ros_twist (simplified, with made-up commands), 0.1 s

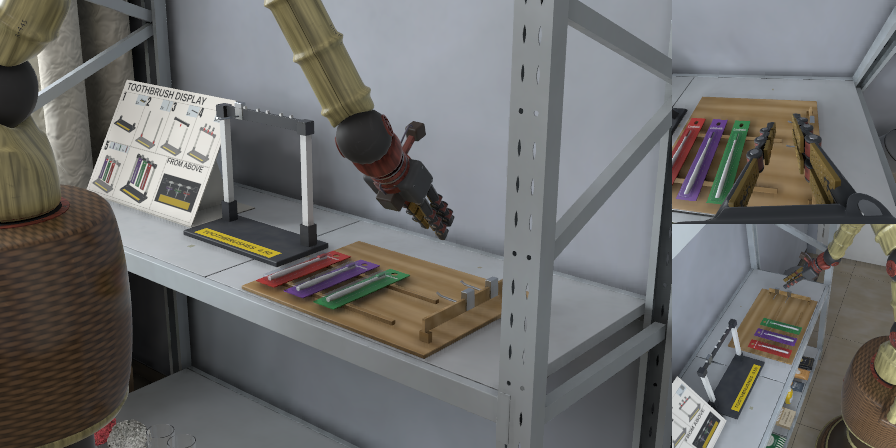R 659 -272 176, 69 24 -68, 32 -95 -1, 27. Base. Camera -355 -1475 707, 53 78 -32, 82 -57 -2

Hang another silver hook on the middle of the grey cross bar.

twist: {linear: {x: 0.005, y: -0.171, z: -0.137}, angular: {x: -0.04, y: 0.05, z: -0.32}}
gripper: {position: 0.027}
cmd_vel: {linear: {x: 0.000, y: 0.000}, angular: {z: 0.00}}
